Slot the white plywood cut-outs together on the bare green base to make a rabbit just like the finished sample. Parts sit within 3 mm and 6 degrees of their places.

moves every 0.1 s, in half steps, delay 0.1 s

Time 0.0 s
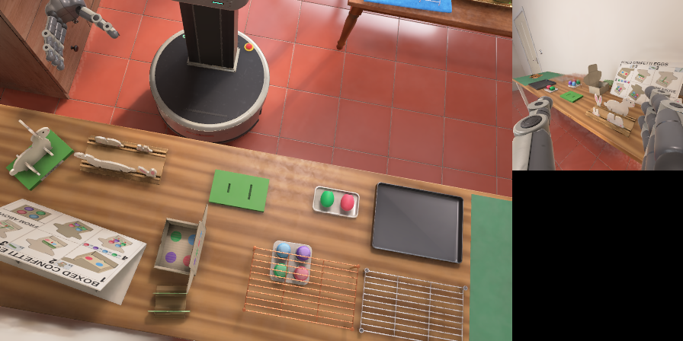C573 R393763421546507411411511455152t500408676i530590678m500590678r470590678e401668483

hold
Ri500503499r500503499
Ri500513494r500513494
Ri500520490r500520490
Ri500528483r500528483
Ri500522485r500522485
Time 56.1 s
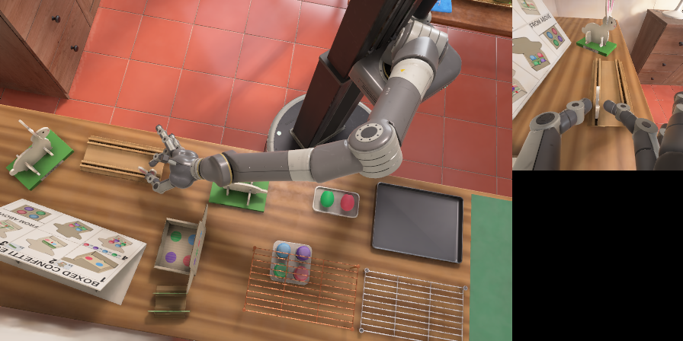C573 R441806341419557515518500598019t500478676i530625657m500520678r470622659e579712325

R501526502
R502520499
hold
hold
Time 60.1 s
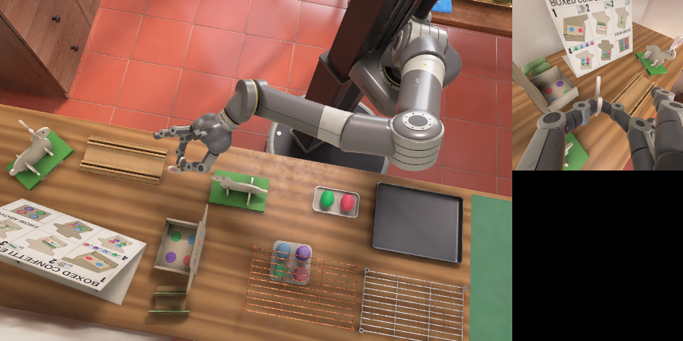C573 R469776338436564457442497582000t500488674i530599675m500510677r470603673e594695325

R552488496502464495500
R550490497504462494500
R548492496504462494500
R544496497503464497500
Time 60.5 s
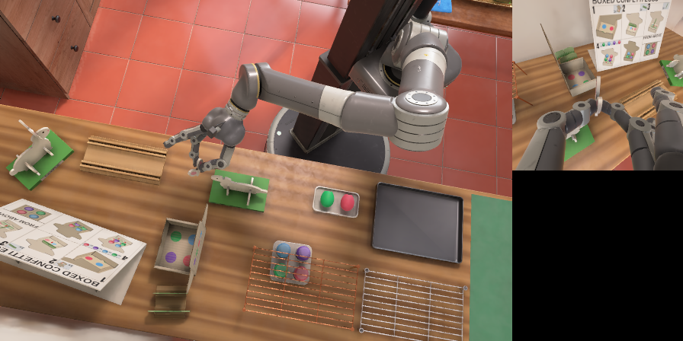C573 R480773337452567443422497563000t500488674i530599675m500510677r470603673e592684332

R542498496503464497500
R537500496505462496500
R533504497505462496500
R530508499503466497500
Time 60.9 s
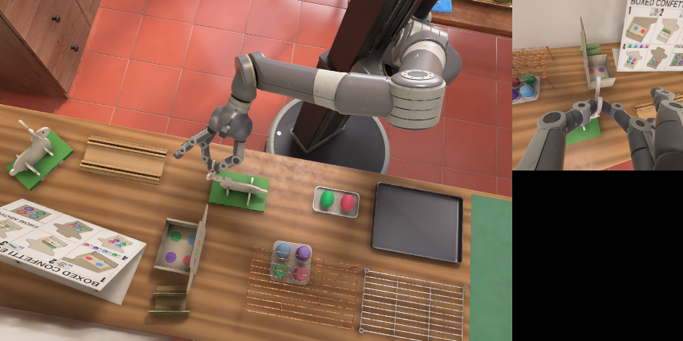C573 R490772336469569434408497539000t500488674i530599675m500510677r470603673e588677339

R525510498504472499500
R514520498504484499500
R506528498501494497500
R502520499
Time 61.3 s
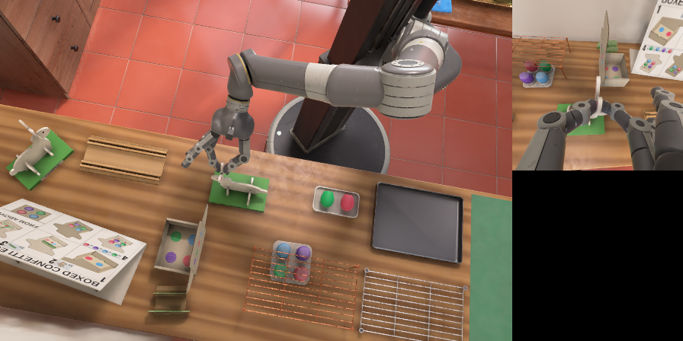C573 R494776335481571432403497524000t500488674i530599675m500510677r470603673e583675344

R501506502
hold
hold
hold
R502504499501500502500e503508492
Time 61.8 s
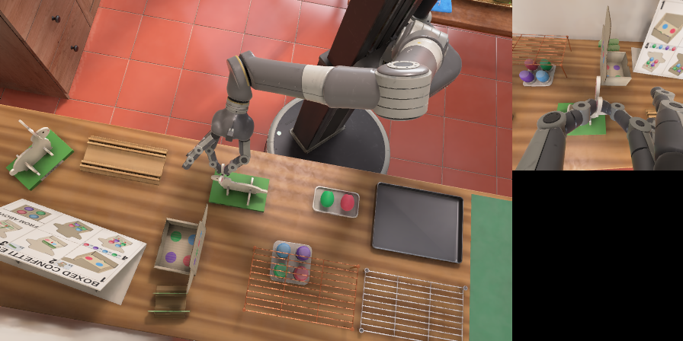C573 R495777335482571432403498524000t500488674i530599675m500510677r470603673e582676344

R504508500500500504500
R504510499500502504500
R500510500
R500512500
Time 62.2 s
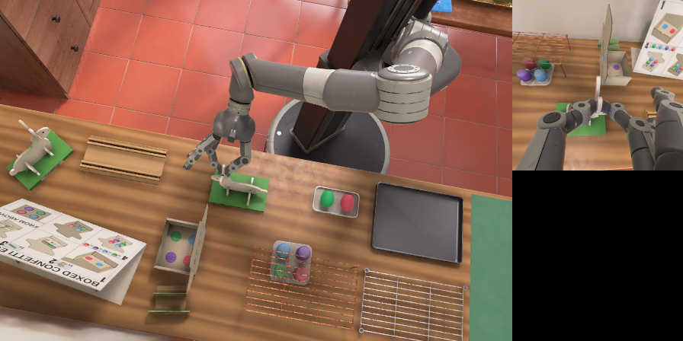C573 R495779335480570432403495524000t500488674i530599675m500510677r470603673e582678342

R500512500
R500510500
R500510500
R500508500
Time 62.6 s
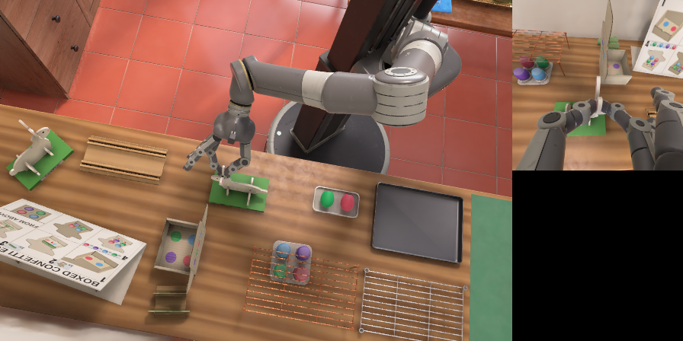C573 R495781335479570432403495524000t500488674i530599675m500510677r470603673e581679342

R501508502
R501506504498500501500
R502504506496500501500
R501506508492500501500
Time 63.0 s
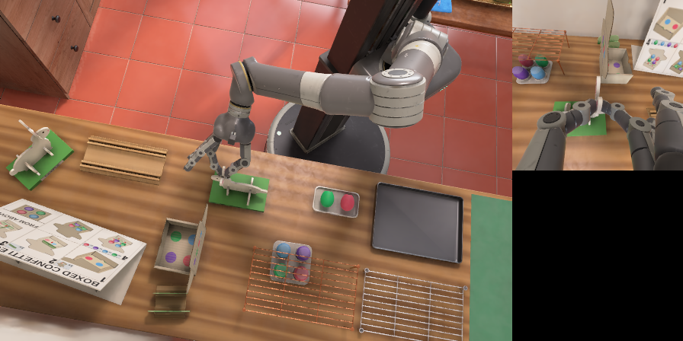C573 R495783335479570431403495524000t500488674i530599675m500510677r470603673e580680342

R502508510487500501500
R501510508486500502500
R500508506486498503500
R501508508486498503500
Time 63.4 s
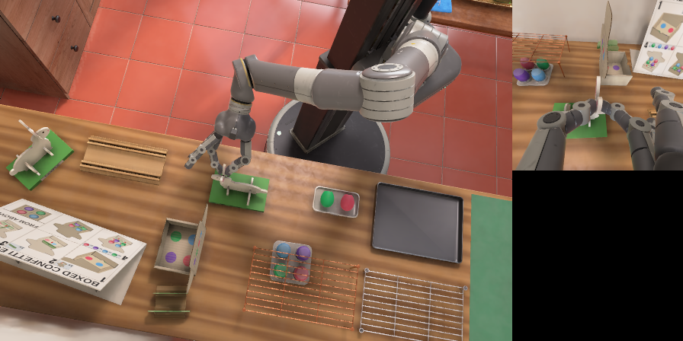C573 R495785337478563426403496525000t500488674i530599675m500510677r470603673e575680345

R501510508487500501500
R501508504
R500506500
hold
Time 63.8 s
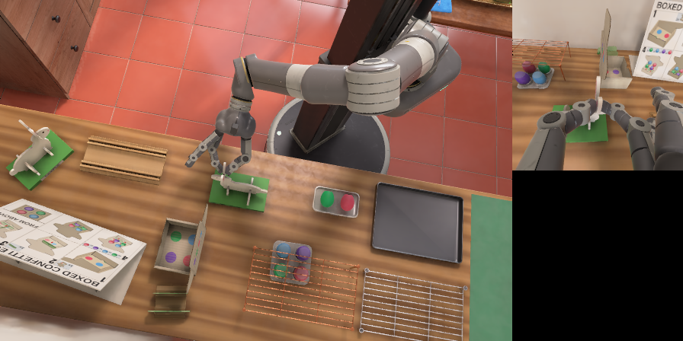C573 R495787338478557421403497524000t500488674i530599675m500510677r470603673e570682348

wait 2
Rt500527485i500501499m500457471
Rt500522489m500464479r500504497
Rt500509496i500501500m500485493r500502499
Rt500499500i500500501m500501500r500501500
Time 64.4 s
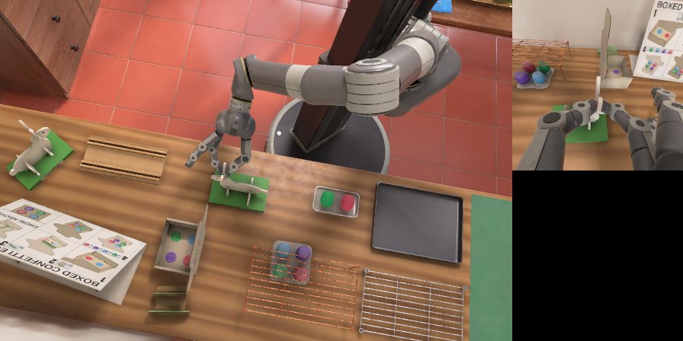C573 R495787338478557421403497524000t500488675i530599675m500510677r470602674e570682348

Rt500498500i500499501m500502500
Rt500497500m500502500
Rt500496500i500500499m500503500r500499500
Rt500493500i500509494m500506500r500510494
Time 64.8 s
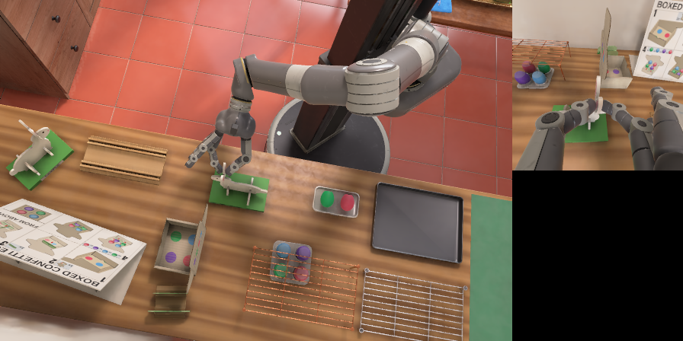C573 R495787338478557421403497524005t500485675i530599676m500514678r470603673e570682348

Ri500513492m500506500r500514490
Rt500495501i500516490r500518487
Ri500515490r500513490
Ri500511492r500509493
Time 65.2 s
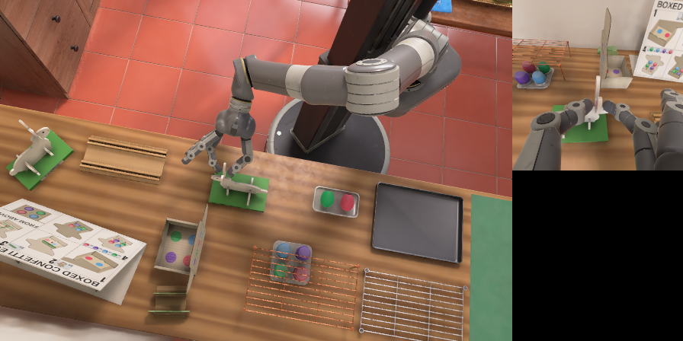C573 R495787338478557421403497524017t500479675i530614666m500519678r470618663e570682348

hold
Rt500499500i500505496r500502498
R500498500i500504496
Ri500503497r500502498
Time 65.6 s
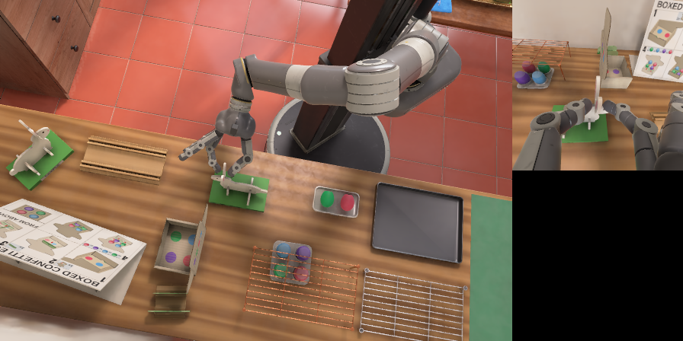C573 R495787338478557421403497524018t500478676i530623659m500520678r470623659e570682348

R503496501i500503497r500503497
R503492501i500503497
R502482506
R503468512504500499500i500505496
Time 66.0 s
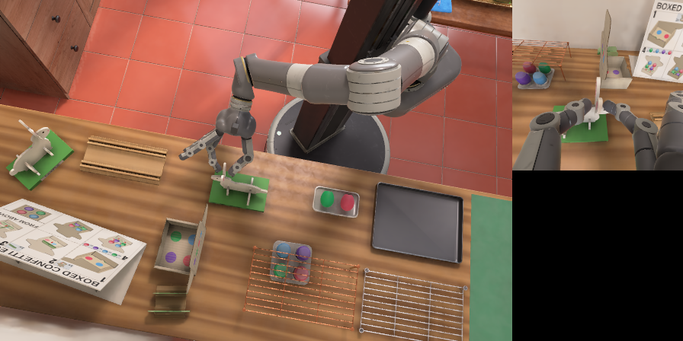C573 R496786338478557421403497524019t500478676i530621660m500520678r470622659e570681349

R504454526514500497500
R501448540522500495500i500504496r500504496
R482454551527500493500i500501499
R456464557531500492500e504502494
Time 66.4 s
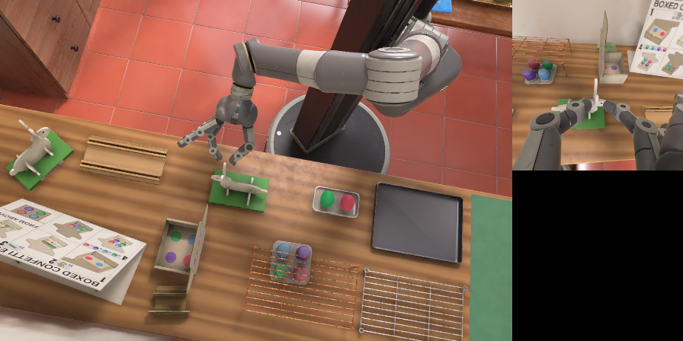C573 R496776345479566428403497525019t500478676i530625657m500520678r470622659e577674350

R444476555529500491500e483518494
R443486547525498492500e471524499
R452490537520500496500
R464494528514500497500
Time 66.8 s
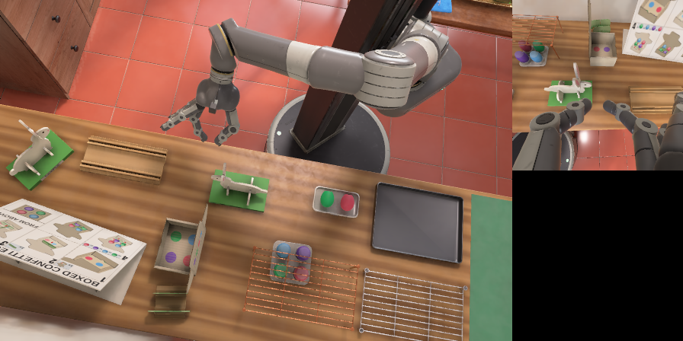C573 R484771357485581443403498524019t500478676i530625657m500520678r470622659e574676350

R482496514
R493500505503500501500
hold
R502500499
